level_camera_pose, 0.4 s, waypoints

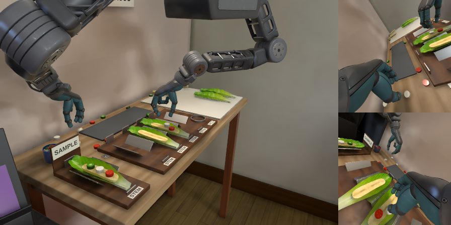R -10 379 953, -1 100 0, -99 -1 15, 30, tips 15 24 125, 24 69 125, 6 70 126, -10 41 66. L -332 385 870, 1 100 0, -27 0 -96, 30, tips 15 -24 125, 24 -69 126, 7 -70 126, -10 -40 66. Base. Camera 479, 1 37 93, 100 -2 0
R498595488499600500401499515030t500500500i500500500m500500500r500500500 L417596468501600500473500404030t500500500i500500500m500500500r500500500 B500500500

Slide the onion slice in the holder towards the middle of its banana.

R500595493499600501406499534030 L417596467501600500473500404030t500501500
